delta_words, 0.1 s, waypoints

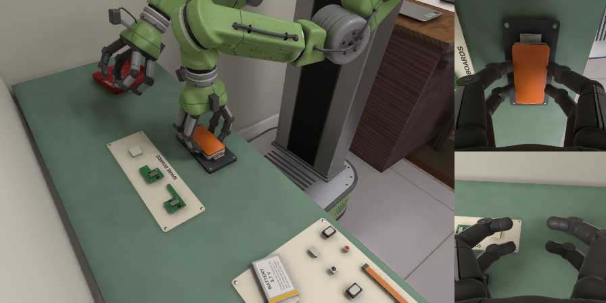R -240 382 611, -55 69 -47, -65 0 76, 40, tips 19 -28 131, 18 28 130, -18 28 130, -18 -28 131. L -44 472 543, 0 100 2, 82 -1 58, 40, tips 19 28 147, 18 -28 146, -18 -28 146, -18 28 146. Base. Camera 503, 1 69 73, 100 -1 0

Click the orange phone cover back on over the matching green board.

R away 1 close 1t500500500i500500500m500501500r500499500 L close 15t500497499i500505499m501505499r501494499 B500500500
